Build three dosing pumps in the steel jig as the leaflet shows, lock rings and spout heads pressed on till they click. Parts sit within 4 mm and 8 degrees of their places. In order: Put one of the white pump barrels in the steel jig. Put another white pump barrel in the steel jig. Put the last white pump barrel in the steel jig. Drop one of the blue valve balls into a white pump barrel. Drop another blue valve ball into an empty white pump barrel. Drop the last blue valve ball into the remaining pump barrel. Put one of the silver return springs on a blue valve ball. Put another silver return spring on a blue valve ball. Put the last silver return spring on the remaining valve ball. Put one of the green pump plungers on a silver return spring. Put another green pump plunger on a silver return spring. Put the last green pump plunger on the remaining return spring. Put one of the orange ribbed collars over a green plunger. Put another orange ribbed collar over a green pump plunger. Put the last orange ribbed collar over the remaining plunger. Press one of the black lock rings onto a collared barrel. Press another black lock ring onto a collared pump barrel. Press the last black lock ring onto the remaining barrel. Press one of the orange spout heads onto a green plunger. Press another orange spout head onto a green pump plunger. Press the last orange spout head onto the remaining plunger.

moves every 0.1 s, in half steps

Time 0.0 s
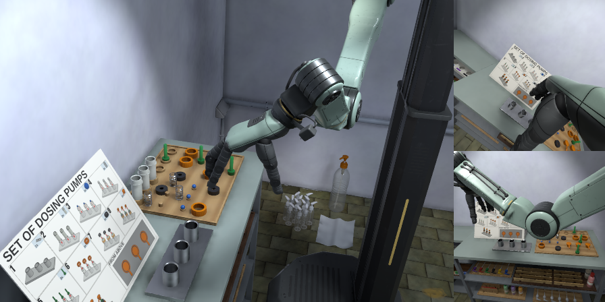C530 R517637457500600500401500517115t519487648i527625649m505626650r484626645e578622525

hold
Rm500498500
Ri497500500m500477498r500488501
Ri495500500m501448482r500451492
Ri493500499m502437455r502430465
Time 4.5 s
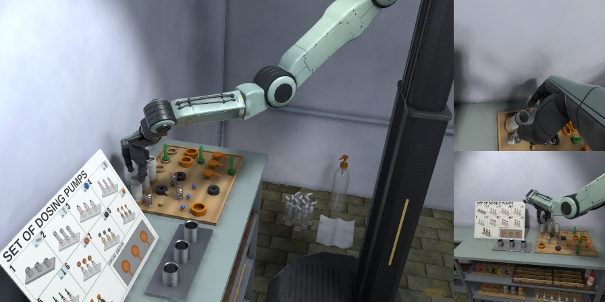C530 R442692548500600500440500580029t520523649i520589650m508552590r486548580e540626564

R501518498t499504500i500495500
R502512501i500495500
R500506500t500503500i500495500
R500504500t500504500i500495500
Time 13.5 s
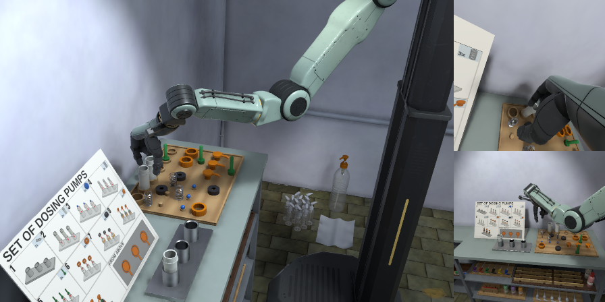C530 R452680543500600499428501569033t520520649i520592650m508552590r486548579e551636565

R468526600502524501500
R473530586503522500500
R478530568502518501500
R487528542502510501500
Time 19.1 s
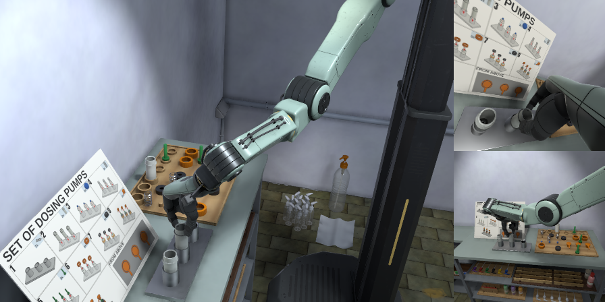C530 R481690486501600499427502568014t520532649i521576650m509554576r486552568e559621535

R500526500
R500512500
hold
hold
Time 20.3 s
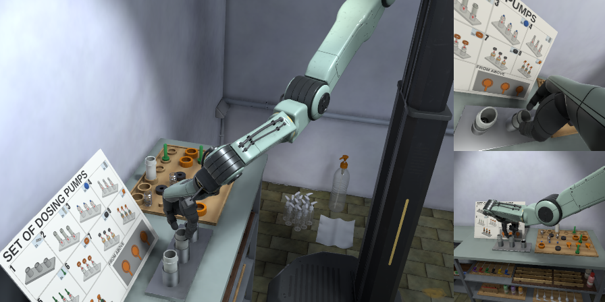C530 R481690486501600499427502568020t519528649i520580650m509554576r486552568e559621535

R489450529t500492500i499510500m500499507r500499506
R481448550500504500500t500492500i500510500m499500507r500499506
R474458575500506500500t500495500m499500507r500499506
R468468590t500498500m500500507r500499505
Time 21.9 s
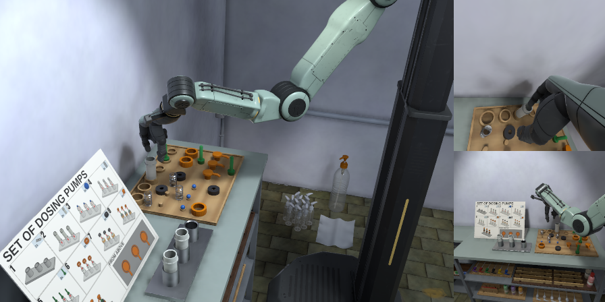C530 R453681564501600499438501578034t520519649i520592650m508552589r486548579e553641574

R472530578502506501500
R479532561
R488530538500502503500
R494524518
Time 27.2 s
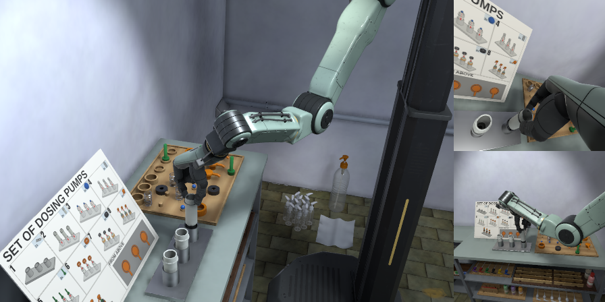C530 R485681507501600497427503568015t519531648i521575650m508554576r486551568e567640553

R501528498
R500538500
R500542500
R502538501
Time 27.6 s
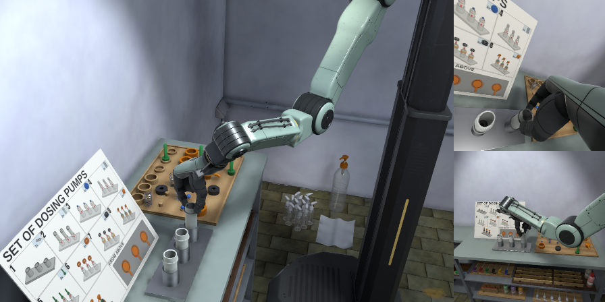C530 R485689506502600497427503568015t519531648i521575650m508554576r486551568e568641553

R502528501t503516497r500501499
R500514500500500500500
hold
hold
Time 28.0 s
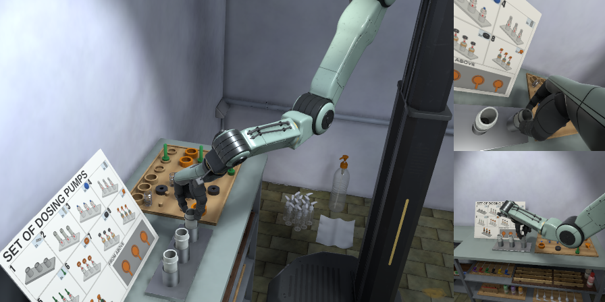C530 R485693506502600497427503568015t520531649i521575650m508554576r486552567e568641553

hold
R502500501t502512497i502488497
R500502500t501504499i501496499
Rt500499500i500501500
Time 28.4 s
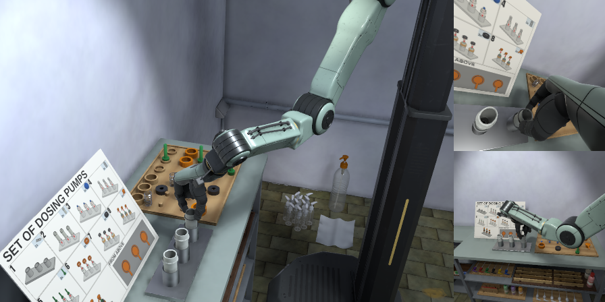C530 R485693506502600497427503568016t520530649i521576650m508554576r486552567e568641553

hold
Rt500499500
R500496503i500501500
R501482506500496500500t500497500i499503500
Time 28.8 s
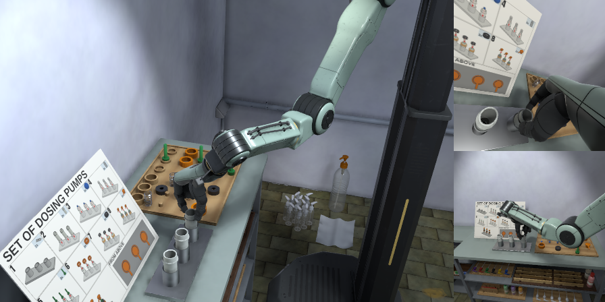C530 R485693507502600497427503568018t520528649i521577650m508554576r486552567e568641553

R501468513500490500500t500497500
R498468533500480500500t500498500i499503500m500500502r500499502
R498478555500472500500t500501500i500503500m500497505r500499506
R497490569502468501500t500503500m500499509r500499506
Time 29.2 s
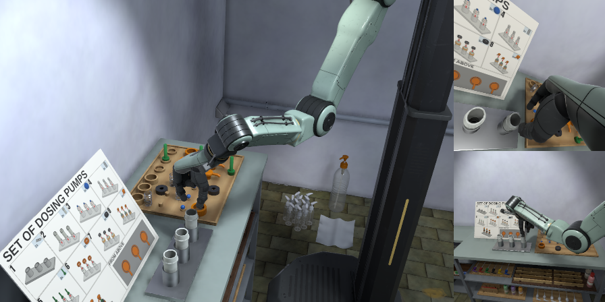C530 R485687513502600498418503557022t520526649i520581650m508553578r486551570e571646561

R498498575502466501500t500503500m500500505r500499507
R498506575500466500500m500500503r500499506
R498512572500468503500m500500503r500498505
R498514572500468503500m500501504r500499503
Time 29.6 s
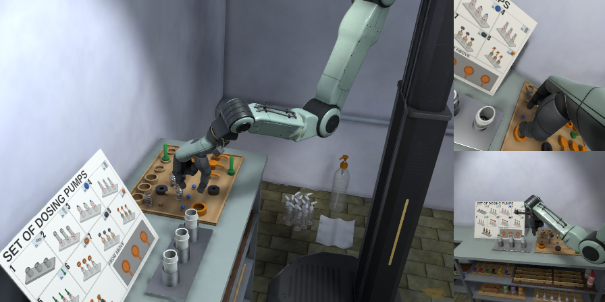C530 R485688530501600499406502534019t520529649i520583650m508552585r486549578e579654575

R498516572502468501500m500500503
R498518572500468500500m500500503r500500501
R499522570499466502500
R499524570500466503500
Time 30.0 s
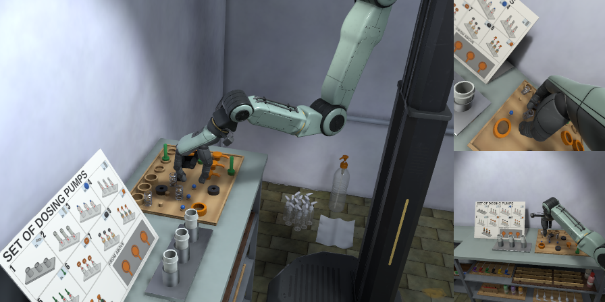C530 R484692545501600499400501509019t520529649i520583650m508552589r486548579e587658587

R497528569502468501500
R497530566502468501500
R498536565499468502500
R498540558499470502500
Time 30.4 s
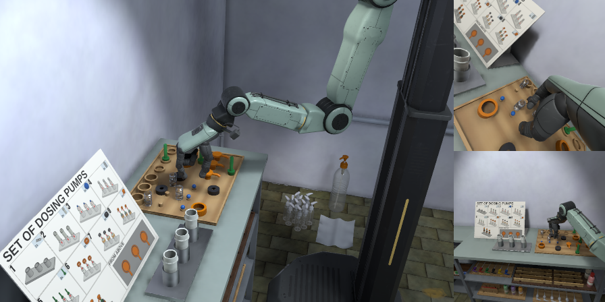C530 R484698560500600499401500484019t520529649i520583650m508552589r486548580e593660594

R499542546502474501500
R499536529502484501500
R500528514500494500500
R501514506
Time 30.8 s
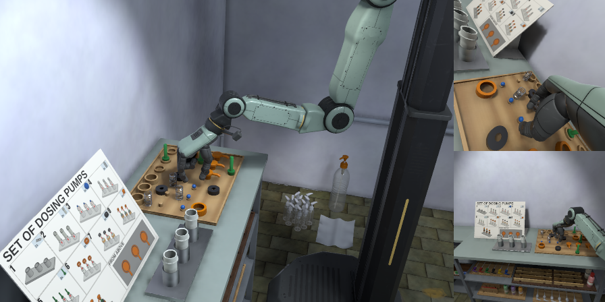C530 R483706567500600500404500471019t520529649i520583650m508552589r486548580e595661596

R502504501
hold
hold
R500512500t500502500i500497500
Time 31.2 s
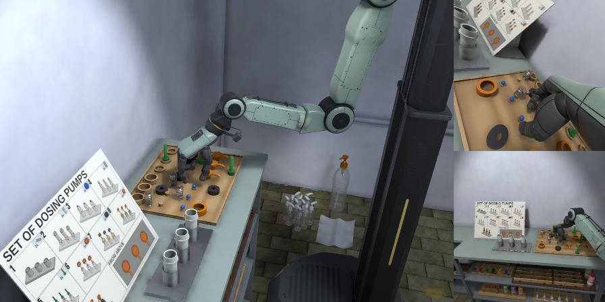C530 R484707567500600500404500471019t520529649i520583650m508552589r486548580e595661596

R500524500t500505500i501494500
R500526500i501494500
R500520500t499505500i500494500
R500512500t499504500i500494500
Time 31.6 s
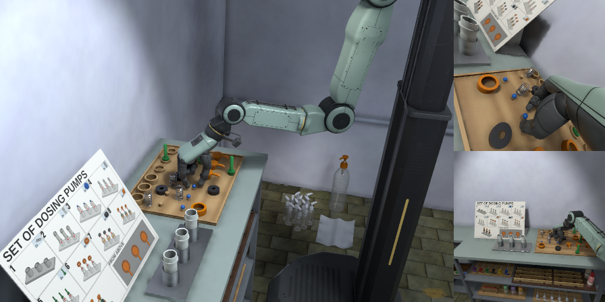C530 R484711567500600500404500471012t520534649i521577650m508552589r486548580e595661596

R500508500t500504500i500494500
Rt500505500i501494500
Rt500505500i501494500
Rt500505500i501493500
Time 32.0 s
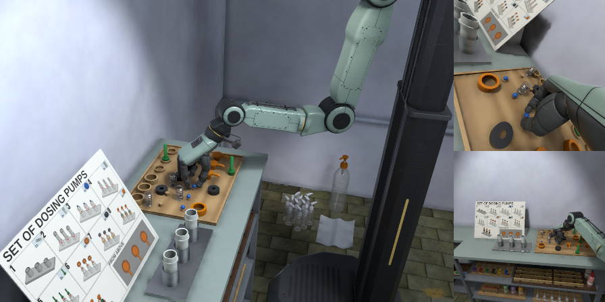C530 R484713567500600500404500471003t519539649i522570651m508552589r486548580e595661596

Rt500502499i500496498
Rt501506498i501492497m500500498r500500498
Rt501511496i502488495m500500496r500500496
Rt502512496
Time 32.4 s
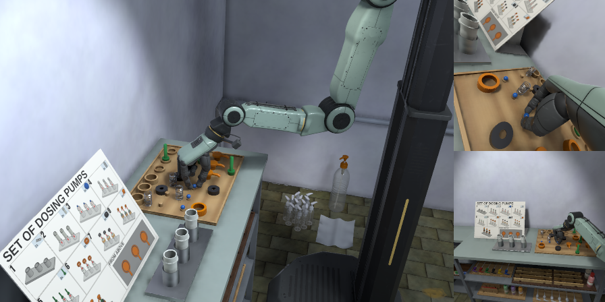C530 R484713567500600500404500471001t519540649i522568650m508552587r486548578e595661596

Rt501512497i502488496m500500496r500500496
Rm500500496r500500497
Rm500500496r500500497
R500496500m500500496r500501497
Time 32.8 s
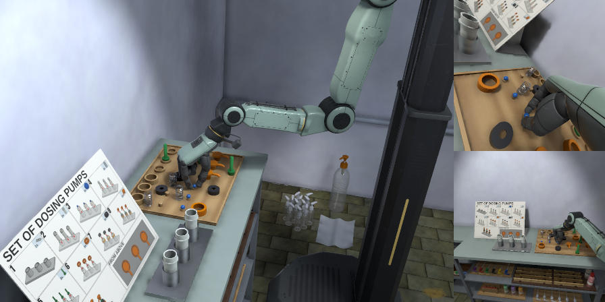C530 R484713567500600500404500471001t519540649i522568650m508552582r486548573e595661596

R500480497
R500460490t502512496m500500496r500501497
R498446472
R497442449m500501497r500501497
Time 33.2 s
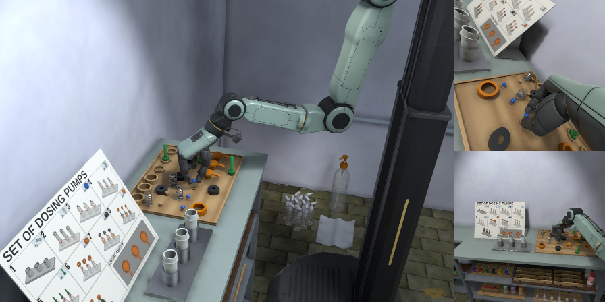C530 R483705565500600500404500471001t519540648i522568650m508553577r486550570e594661596

R495446428
R493452414
R493458407t502512497r500501499
R492462404
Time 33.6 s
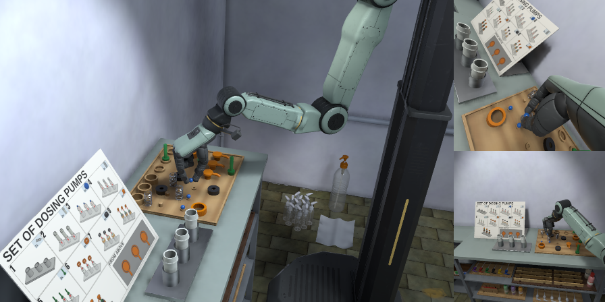C530 R482694546500600500404500471001t519540648i522568650m508554576r486551568e587659590

R492468404
R494472402
R494476402
R493478399
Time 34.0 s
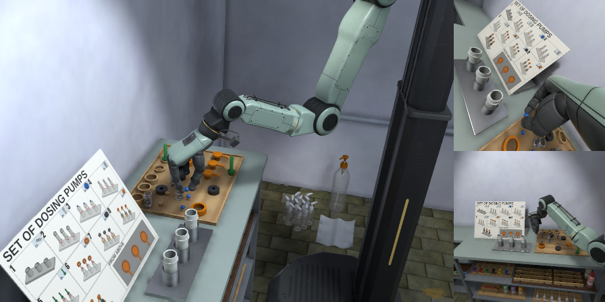C530 R481688528500600500404500471001t519540649i522568650m508554576r486551567e578655580

R493480399
R492482401
R492486401
R493488399
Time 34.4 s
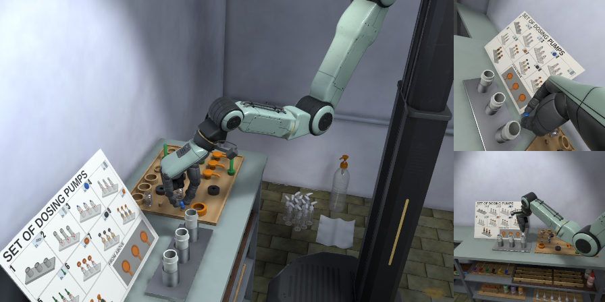C530 R479684503501600500404501471001t519540649i522568650m508554576r486551567e571649568

R493490399
R493494399
R492498401
R492504404
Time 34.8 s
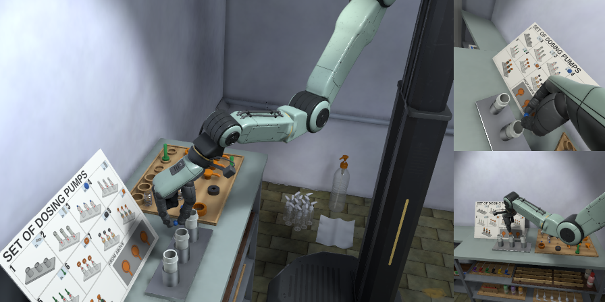C530 R477683480501600501404501471001t519540649i522568650m508554576r486551567e564639553

R495512418
R496518433
R496520460
R500520480
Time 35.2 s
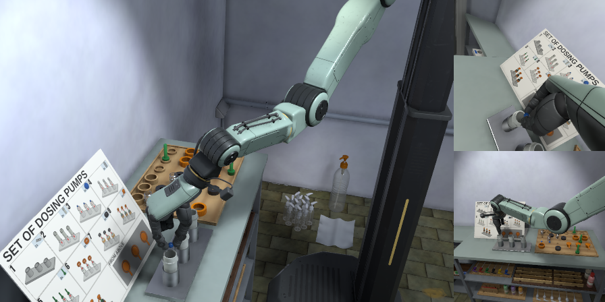C530 R476686466501600501404501471001t519540649i522568650m508554576r486551567e560629543

R501514496
hold
hold
R499500502
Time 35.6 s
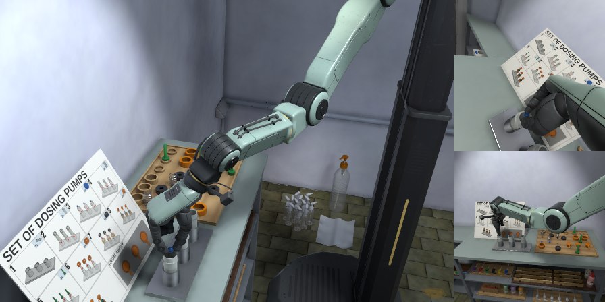C530 R476688464500600500404500471001t519540649i522568650m508554576r486551567e560629542

hold
R497502500
hold
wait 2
R502502501t501506498i501494498
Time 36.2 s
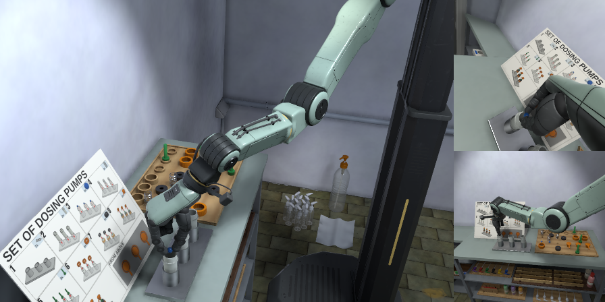C530 R476688464500600500404500471001t519540649i522568650m508554576r486551567e560628542

R503504502t500499500i500499500
R502504501i500501500
hold
Rt501500500i500501500
